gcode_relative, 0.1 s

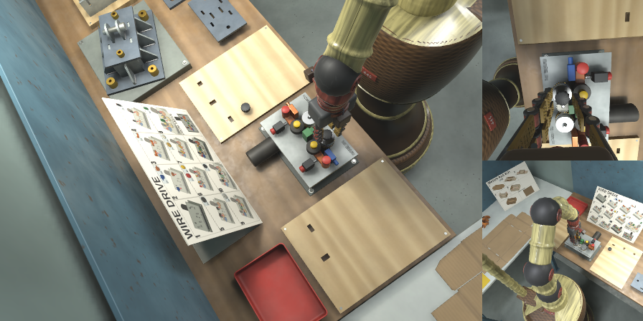R 471 76 109, 0 0 -100, 98 -19 0, 35. Camera 776 287 1007, -11 -33 -94, -72 68 -15

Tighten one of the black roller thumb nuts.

G91 G1 X0.0 Y-0.2 Z-0.3 A0.0 B0.0 C5.8 S17.1
